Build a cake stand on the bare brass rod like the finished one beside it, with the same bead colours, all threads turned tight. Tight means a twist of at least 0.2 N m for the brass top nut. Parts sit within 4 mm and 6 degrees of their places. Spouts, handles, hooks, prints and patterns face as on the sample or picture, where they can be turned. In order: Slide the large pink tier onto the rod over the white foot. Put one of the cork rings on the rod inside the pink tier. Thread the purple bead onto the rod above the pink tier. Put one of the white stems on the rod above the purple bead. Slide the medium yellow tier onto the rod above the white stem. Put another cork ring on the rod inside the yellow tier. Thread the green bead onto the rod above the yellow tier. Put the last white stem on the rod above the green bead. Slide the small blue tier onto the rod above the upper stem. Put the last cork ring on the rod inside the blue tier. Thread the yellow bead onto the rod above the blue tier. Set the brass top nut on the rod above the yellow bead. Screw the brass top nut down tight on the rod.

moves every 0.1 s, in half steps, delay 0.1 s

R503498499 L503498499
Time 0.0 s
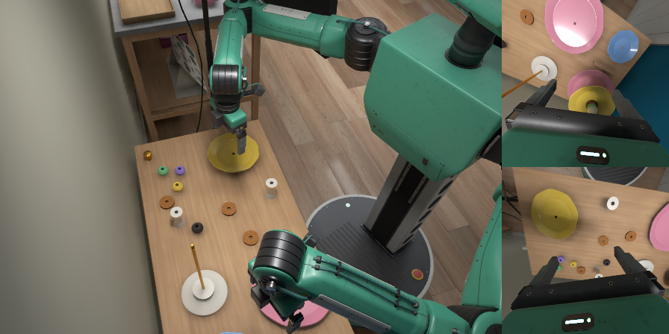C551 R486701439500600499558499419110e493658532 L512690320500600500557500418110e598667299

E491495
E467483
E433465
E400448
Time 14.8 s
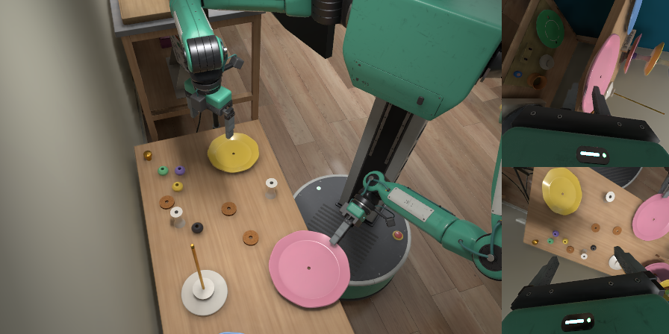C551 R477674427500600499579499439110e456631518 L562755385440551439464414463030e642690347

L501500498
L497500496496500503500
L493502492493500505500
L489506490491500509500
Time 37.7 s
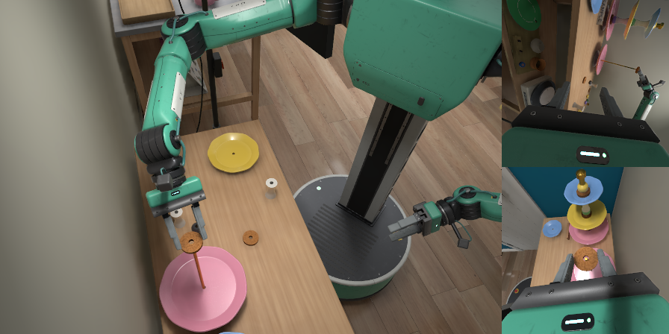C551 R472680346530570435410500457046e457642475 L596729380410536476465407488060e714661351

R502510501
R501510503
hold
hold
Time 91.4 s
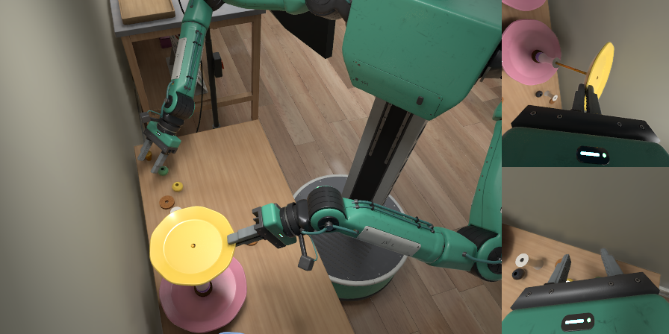C551 R420731437450570448429501570060e467644543 L490683351413548492452412495005e627686347

L504506500
L504506500
L504508500
L504504502
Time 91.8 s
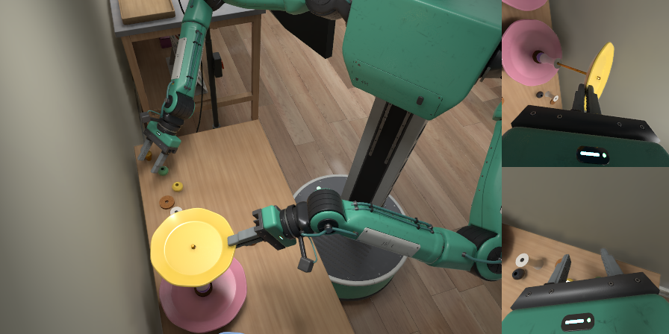C551 R420731437450570448429501570060e467644543 L490685351412547492453412495005e627686347

L504502502
hold
hold
hold
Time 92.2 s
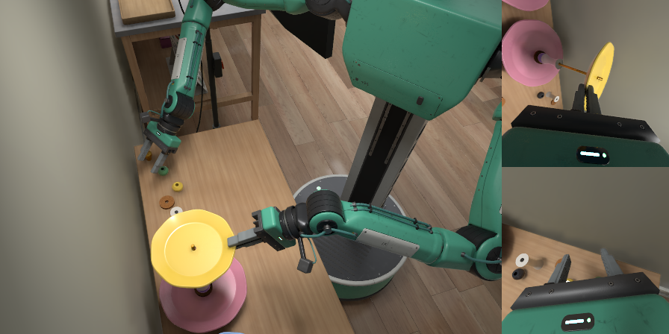C551 R420731437450570448429501570060e467644543 L490686351412548492453412495005e628687347

L504502500
L504510500
L504526500
L504540500
L504556500e507524522
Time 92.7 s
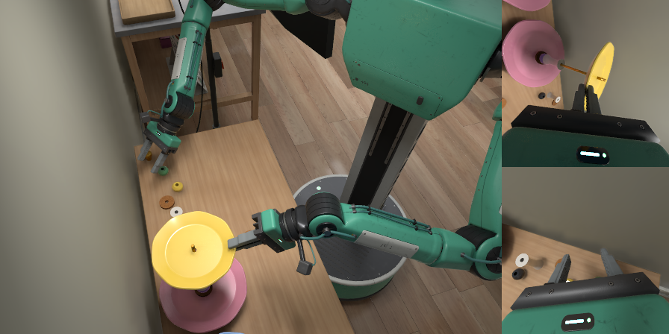C551 R420731437450570448429501570060e467644543 L490690351412548492453412495005e629689349

L504570502
L504578502
L504578502
L504568502
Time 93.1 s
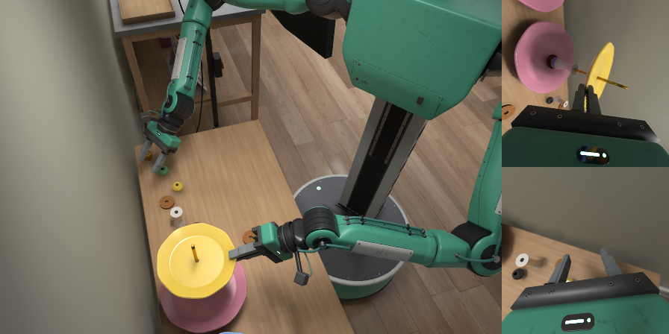C551 R420731437450570448429501570060e467644543 L490704351412548492453412495005e631693353

L504558502
L504542500
L504526500
L504512500
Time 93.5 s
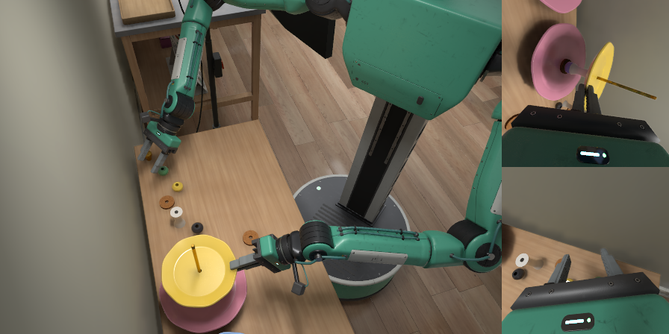C551 R420731437450570448429501570060e467644543 L489718351412547492453412495005e632697356

L504504502
hold
hold
L503502499501500498512
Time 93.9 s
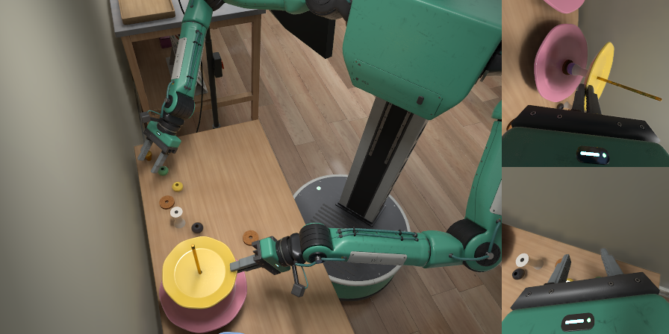C551 R420731437450570448429501570060e467644543 L489719351412547492453412495005e632698357

hold
hold
L502496501
L505494503
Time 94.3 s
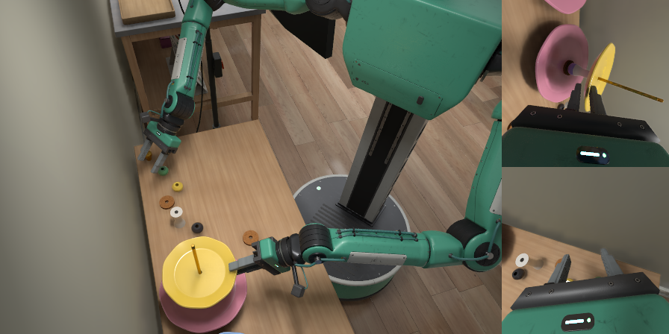C551 R420731437450570448429501570060e467644543 L489720351412547492453412495017e632697357

L510492503
L517490502
L526486502
L530484507494502499500
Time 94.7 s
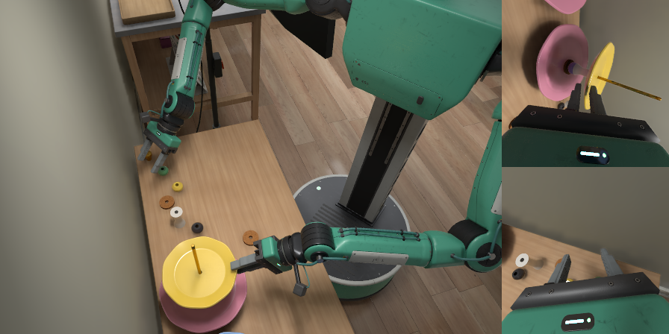C551 R420731437450570448429501570060e467644543 L491719351413548492453412495017e633697356

L533488515488502496500
L532498526479502493540
L526510536470502489540
L519524546459502483540e493526530
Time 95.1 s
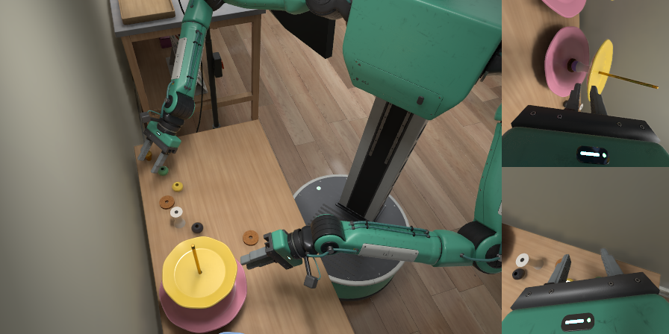C551 R420731437450570448429501570060e467644543 L498718355414550487449414506041e639700358

L513536554453504478519e480524535
L509544561451506472500e468516531
L508544563450508470500e460508524
L508546563450510465500e454506524
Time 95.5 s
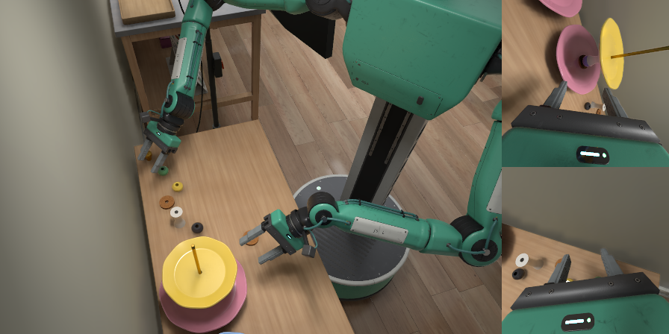C551 R420731437450570448429501570060e467644543 L500725366422556473438429533071e635703363

L510546564454512463500
L509546565459514461500
L509546565462514460500
L510542559467512463500
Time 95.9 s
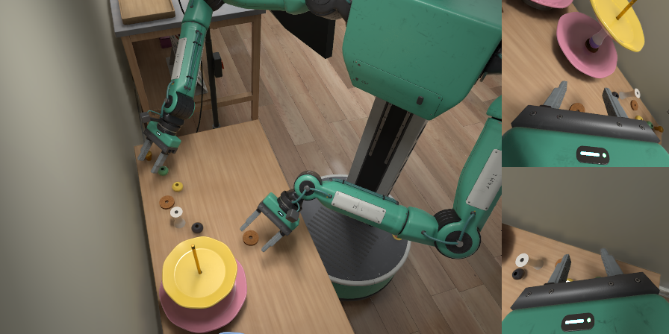C551 R420731437450570448429501570060e467644543 L502737382437564457427469561071e622704370

L508534549476512467500
L507524535483510476500
L506514523490506484500
L506508514496504491500
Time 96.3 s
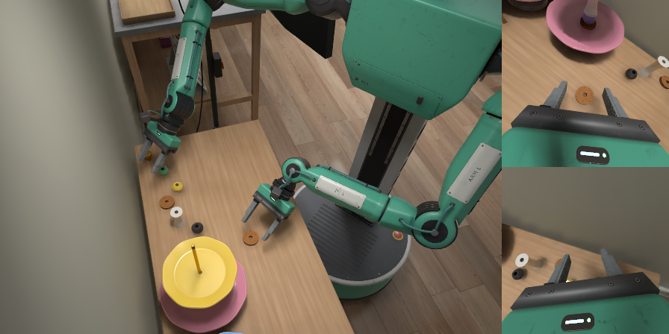C551 R420731437450570448429501570060e467644543 L503744391448569449428497570071e614703374

hold
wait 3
L502498501
L502500501
hold
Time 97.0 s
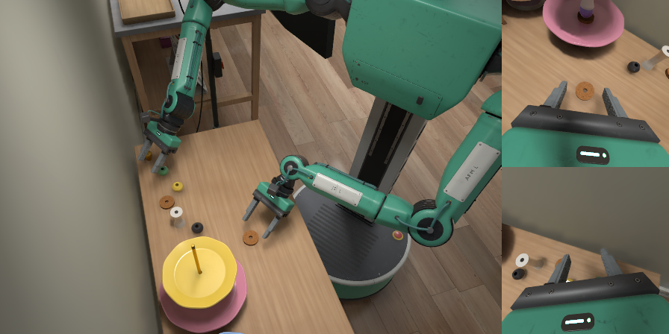C551 R420731437450570448429501570060e467644543 L503745392449569449429499571071e614703374

hold
L502498501
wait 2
L501504498
L497510496
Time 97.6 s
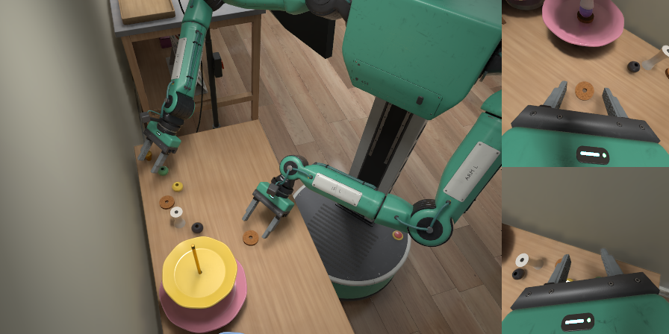C551 R420731437450570448429501570060e467644543 L503745392449569449429499571071e613703374

L493520496
L489526494500500500500
L490530493
L492530494
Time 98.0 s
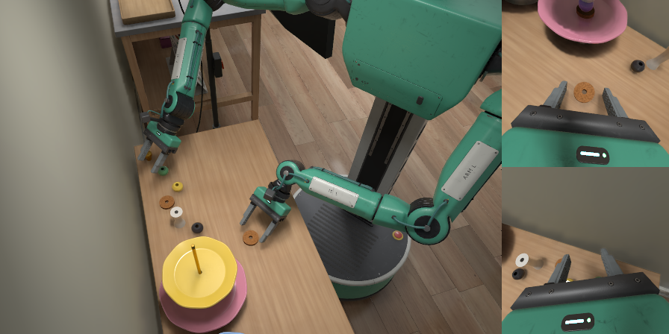C551 R420731437450570448429501570060e467644543 L501750391449570449429500570071e612703376

L496526495
L498518499500500500500
L501510498
L501506498
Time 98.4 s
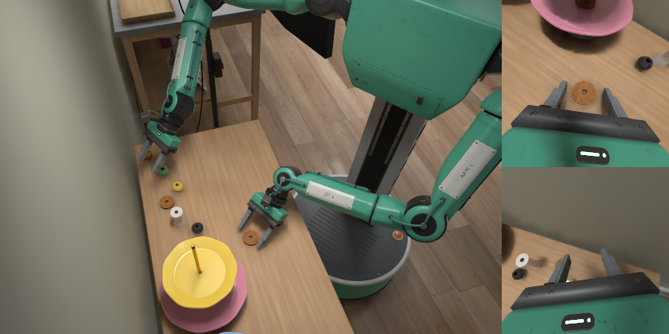C551 R420731437450570448429501570060e467644543 L500756390449570449429500570071e611704378

hold
hold
L502496501500500500460
L502498501500500500460
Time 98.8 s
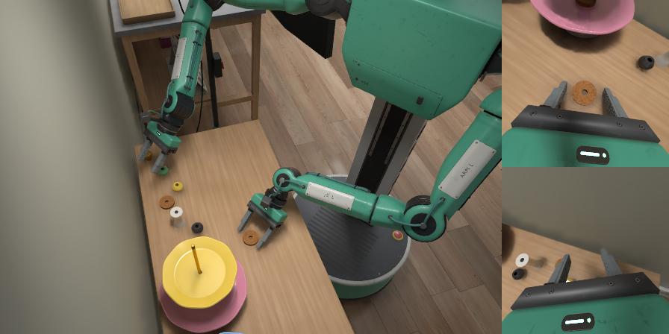C551 R420731437450570448429501570060e467644543 L500756390449570449429500570064e611704378

L503498499500500500460
L503498499500500500490
L503498499500500500490
L502498501500500500490
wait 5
L503492499
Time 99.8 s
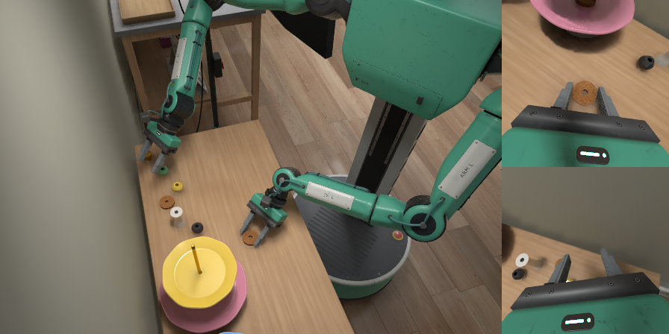C551 R420731437450570448429501570060e467644543 L499756390450570449429500570048e611704378

L503484499
L503474499
L503464499
L499450497
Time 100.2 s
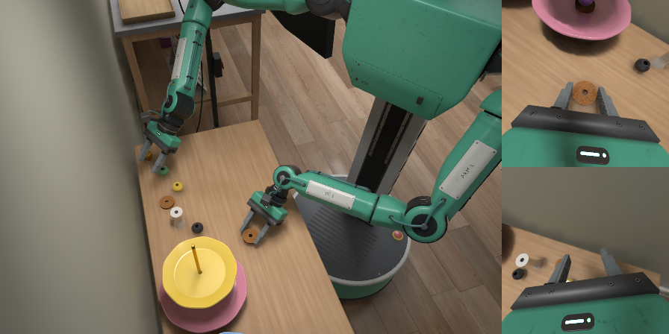C551 R420731437450570448429501570060e467644543 L500752390449570449429500570048e611703377

L497438492
L493428483499502502500
L486422475499504502500
L482416466500506500500
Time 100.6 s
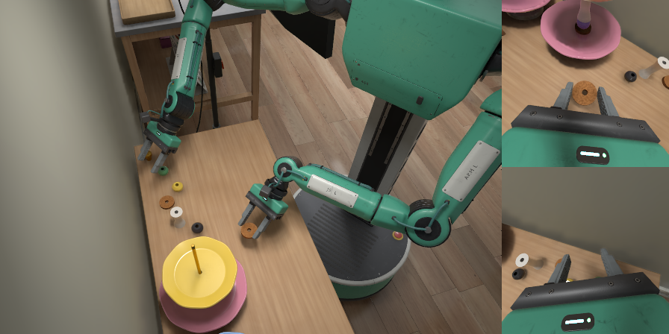C551 R420731437450570448429501570060e467644543 L498739387448570450430500571048e610700373

L478412459500506500500
L476412456500506500500
L475410453500506500500
L474410450499506502500
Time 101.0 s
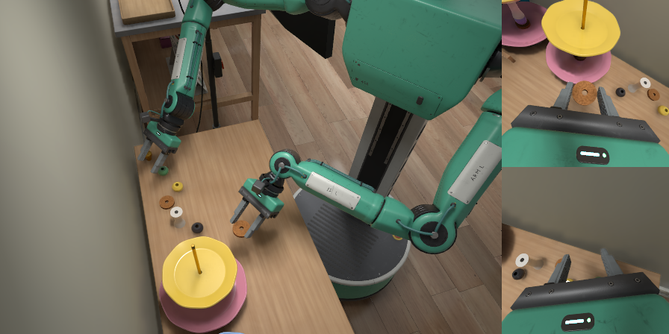C551 R420731437450570448429501570060e467644543 L492717377446570453434500575048e606690362

L476410451499506502500
L475410453500508500500
L475410453500508500500
L477412454500506500500
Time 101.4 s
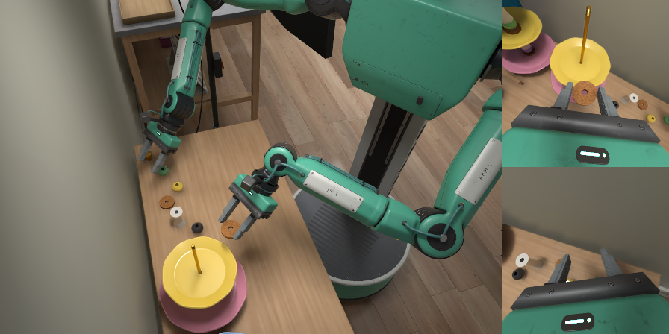C551 R420731437450570448429501570060e467644543 L486698366444570456438500579048e602679355

L477416457500506500500e481458481
L481426463499506502500
L486442470499504502500
L491460478
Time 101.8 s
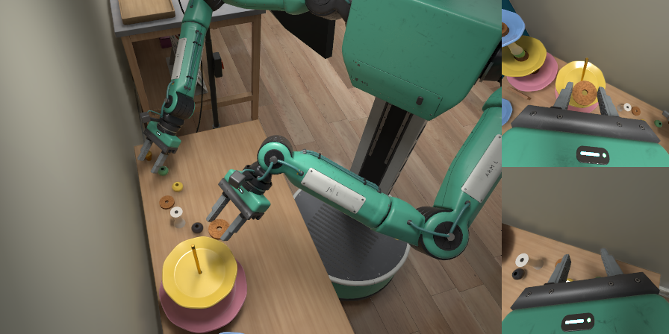C551 R420731437450570448429501570060e467644543 L481683358442569458441500581048e598671351

L496474487500502500500
L500486496
hold
hold
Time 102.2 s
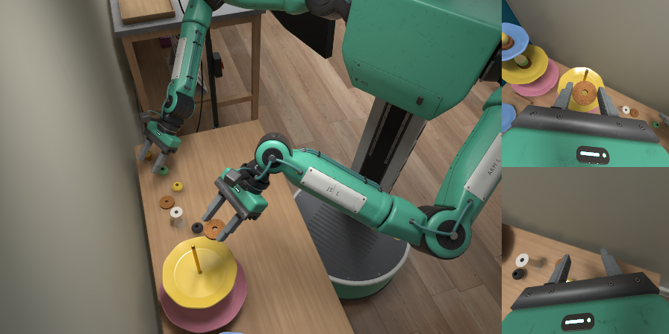C551 R420731437450570448429501570060e467644543 L480679356441570458442500582048e597669350

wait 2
L497498496
L491498491
L479496484
L469494477
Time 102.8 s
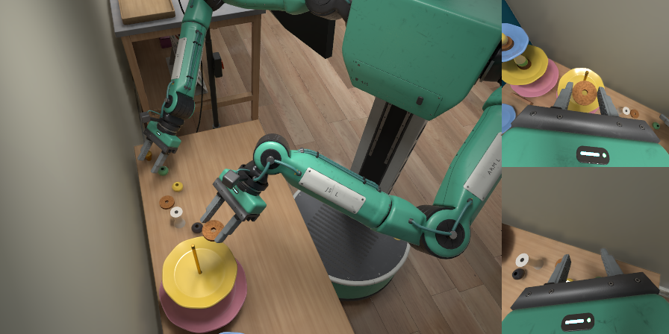C551 R420731437450570448429501570060e467644543 L478680355442570458442500582048e596668351

L466496474
L466498474
L474502480
L485506485
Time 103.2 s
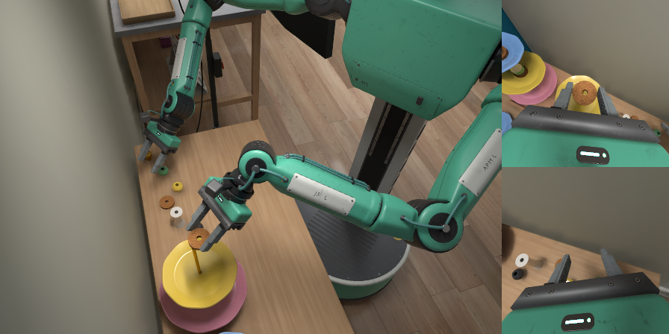C551 R420731437450570448429501570060e467644543 L470680349442570458442500582048e591664352

L494510495
L500510500
L502506501
L503502499
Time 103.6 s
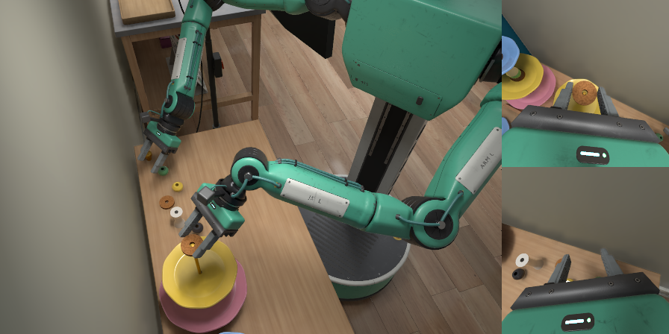C551 R420731437450570448429501570060e467644543 L468682348441570458442500582048e591665353

L504500500
hold
hold
hold
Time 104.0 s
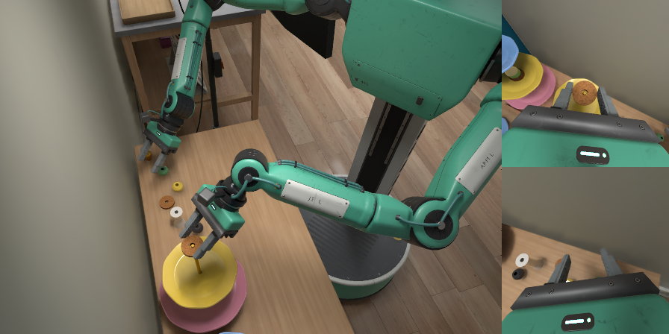C551 R420731437450570448429501570060e467644543 L468683348441570458442500582048e591665353

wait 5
L504500502
L504502502
L504504502
L504506502
L504508502
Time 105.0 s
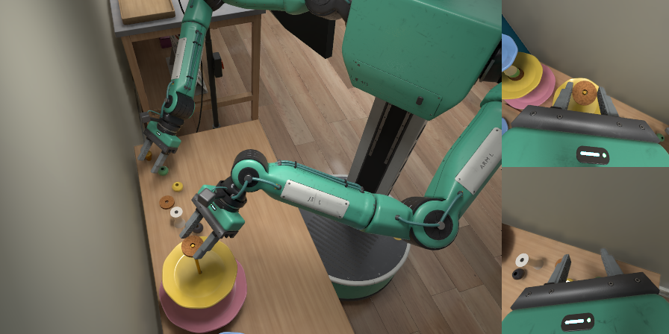C551 R420731437450570448429501570060e467644543 L468684348441569458442500582048e591665353

L504508500
L503506499
L503506499
L504504502
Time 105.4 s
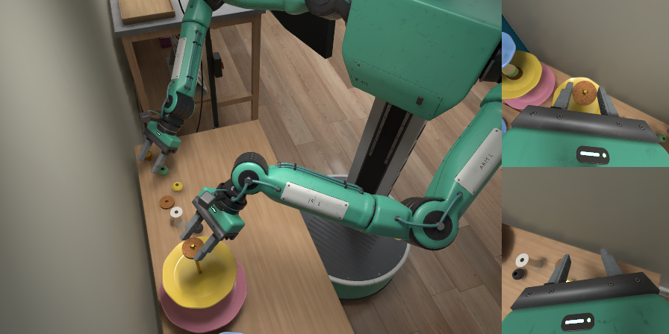C551 R420731437450570448429501570060e467644543 L468686348441569458442500582048e591666354

hold
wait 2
L503504499
L503512499
L504526502
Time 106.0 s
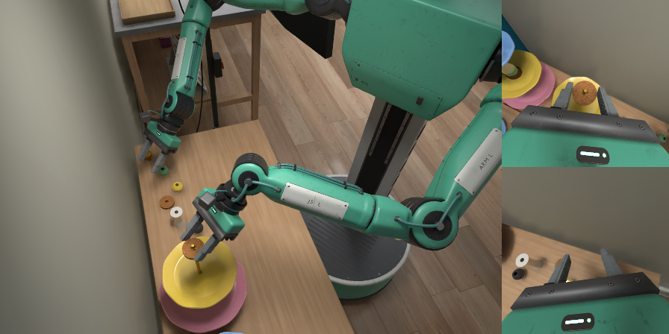C551 R420731437450570448429501570060e467644543 L468687348441570458442500582048e591667354

L504538502
L504556500
L504568500
L504574502
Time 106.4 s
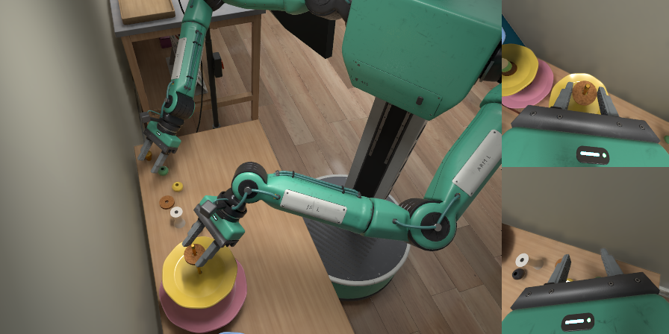C551 R420731437450570448429501570060e467644543 L468696348441570458442500582048e592670355

L504574502
L504566502
L504556502
L504540502
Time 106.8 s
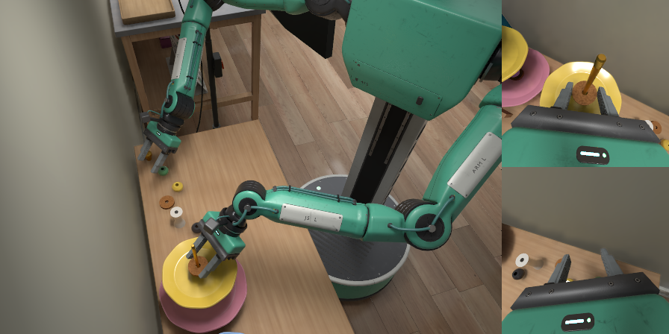C551 R420731437450570448429501570060e467644543 L468713348441569458442500582048e594677359

L504526500
L503512499
L503504499
hold
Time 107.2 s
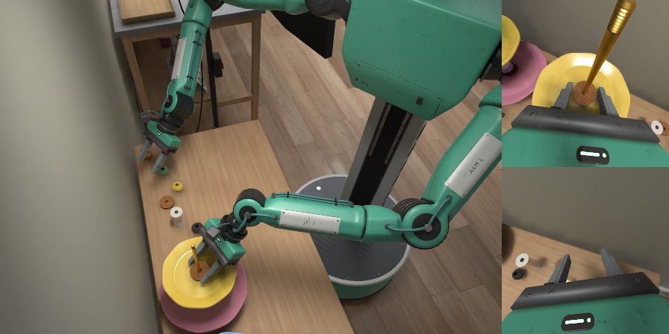C551 R420731437450570448429501570060e467644543 L468718348441569458442500582048e594678360

hold
L503498499
hold
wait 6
R506502505501500498500 L504498502500500500514
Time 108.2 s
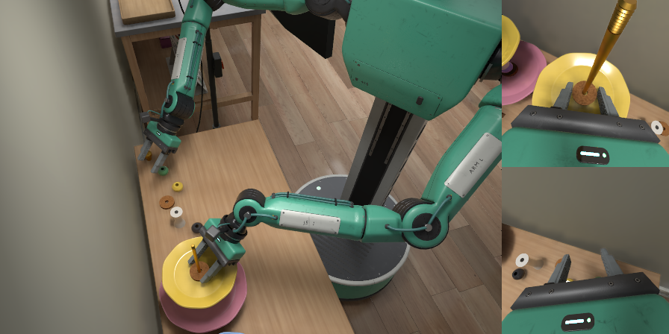C551 R420731437450570448429501570060e467644543 L468718348441569458442500582048e594678360

R510508512504500497500
R514516521507500495500 L505496503
R520524531510500489500 L509492505
R525532538514500487500 L516484508
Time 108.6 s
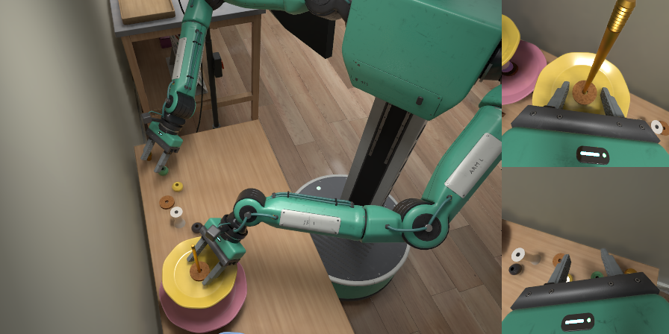C551 R423735441454574452429501570060e468643544 L469718349441569458442500582062e595679360

R529538544515500485500 L523478512
R528534542514500487500 L532472517
R525528535512500490500 L543470518500500500497
R518518523508500493500 L558476514
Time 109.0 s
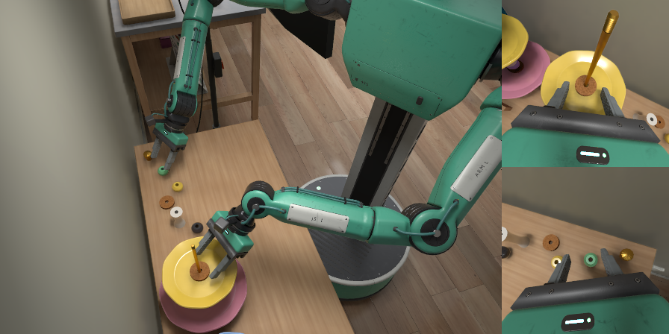C551 R428743449461583460429501570060e468642545 L475713352441569458442500582059e600680356

R512512515505500494500 L572484513500498500500
L586492508
L597496505500498500500
L604502504500496500500
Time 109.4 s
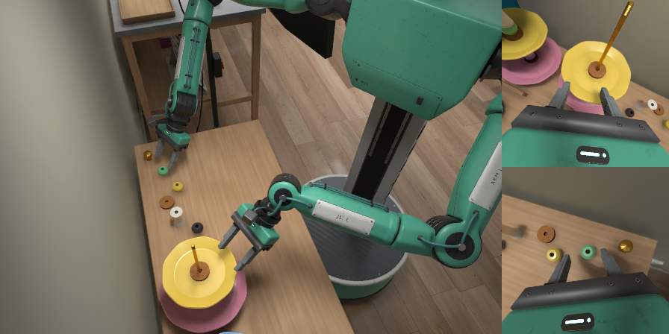C551 R429745451464585462428501570060e468642545 L490711354442569458441500581059e610683352

L606504503500496500500
L608506504500496500500
L608508504500496500500
L606512503501494498500e587516493
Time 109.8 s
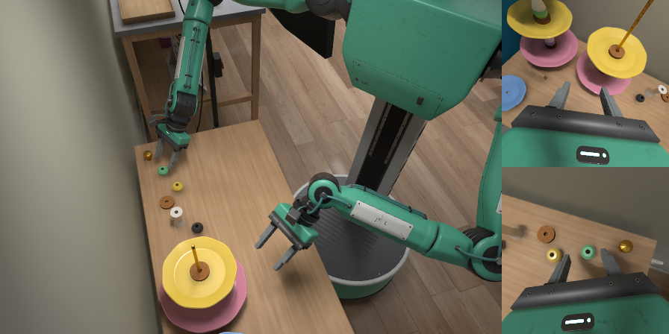C551 R429745451463585462428501570060e468642545 L513712355442569456439500579059e629687346

L607514502501490498500e586516499
L607520502500486500500
L606524501500482500500
L606530501500478500500
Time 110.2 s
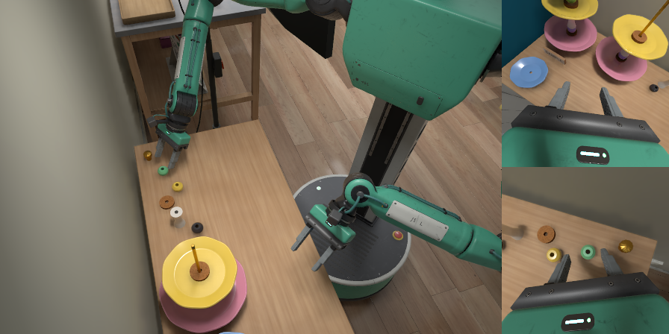C551 R429745451463585462428501570060e468642545 L539716355447570451431499573059e654690346

L606532501498474499500
L606534501498474499500
L606534501500474500500
L604532500500474500500
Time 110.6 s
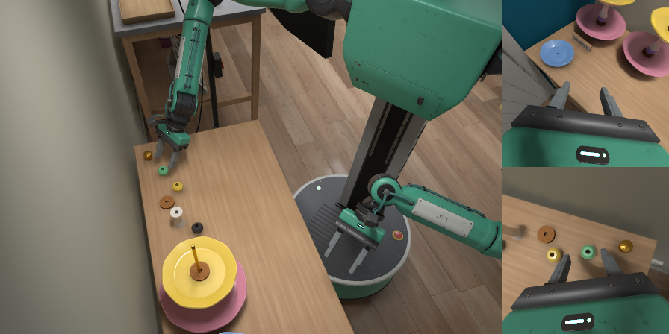C551 R429745451463585462428501570060e468642545 L562724355458569442419499558059e671692350

L599530500500476500500
L583526500500480500500
L567520501498484499500
L547514500499488497500
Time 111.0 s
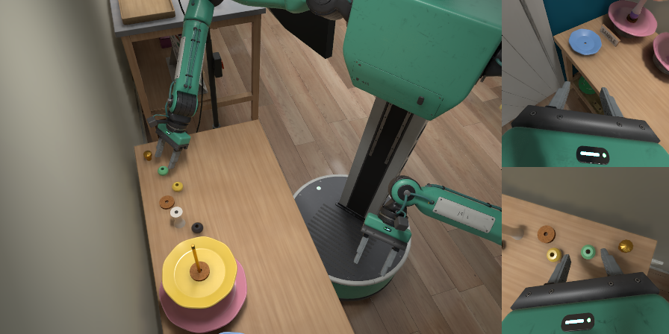C551 R429745451463585462428501570060e468642545 L579729355466569436411499546059e682692354

L530508500501492498500
L515502501
L506500501
hold
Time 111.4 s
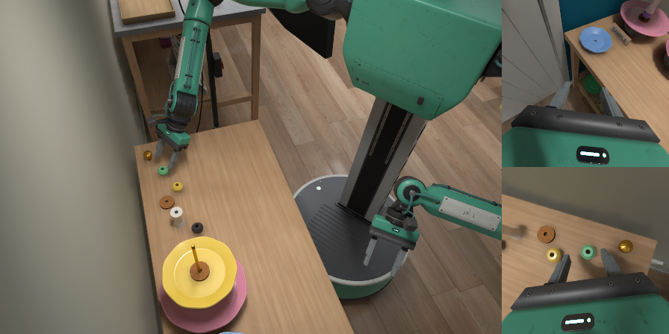C551 R429745451463585462428501570060e468642545 L584731355470570435409500542059e687691355

hold
hold
hold
L500500500
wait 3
R500502500
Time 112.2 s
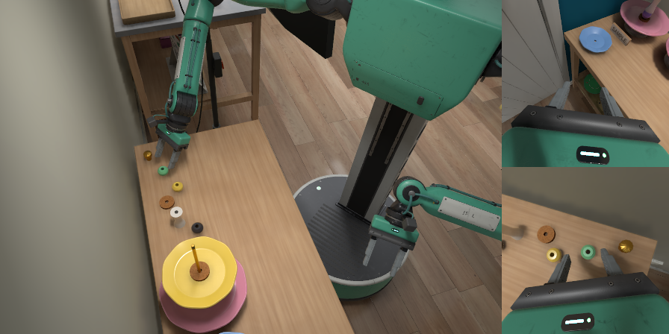C551 R429745451463585462428501570060e468642545 L584731355470570435409500542059e687691355

R498510499
R496520495
R492526494
R492528494
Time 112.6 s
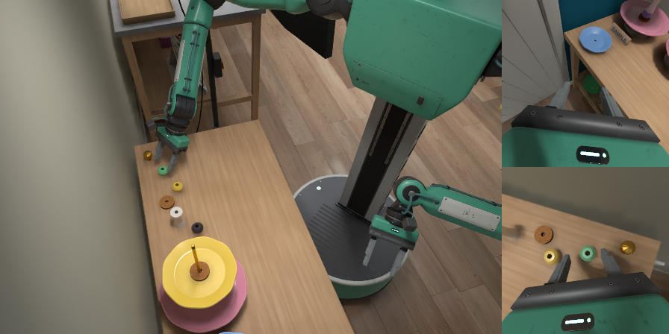C551 R428749450464585462428501570060e467645543 L584731355470570435409500542059e687691355

R496528495
R496524498
R500518500
R500510500
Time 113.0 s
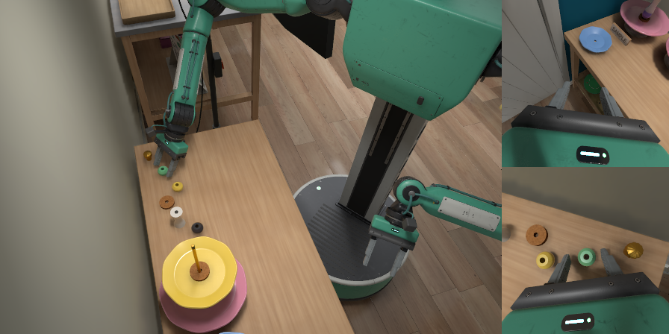C551 R426755450464585462429501570060e467649541 L584731355470570435409500542059e687691355

R503504499
R503500499
hold
R502496501502500501460
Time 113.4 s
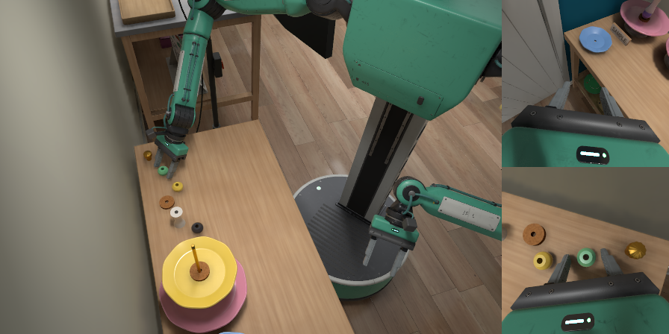C551 R426756450464585462429501570060e467650540 L584731355470570435409500542059e687691355

R503496499502500501460
R503498499500500500460
R503498499500500500490
R502498501500500500490
R502498501500500500490
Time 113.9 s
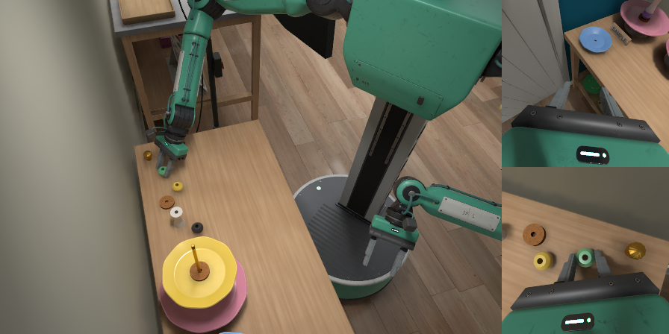C551 R426756449463585462429500570036e467650540 L584731355470570435409500542059e687691355

hold
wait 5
R502492501
R502484501
R503472499
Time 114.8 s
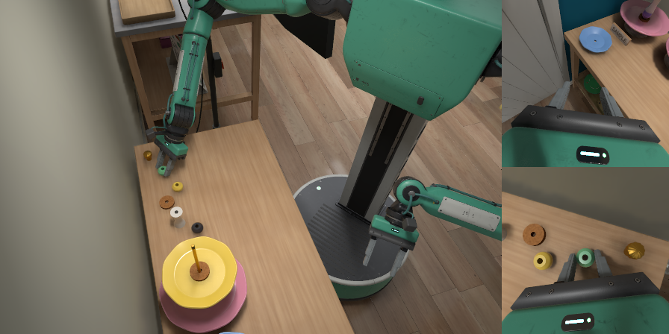C551 R426755450463585462429500570036e467649540 L583731355470570435409500542059e687691355

R503462499
R505452496
R512444486498498499500
R516440473500496500500
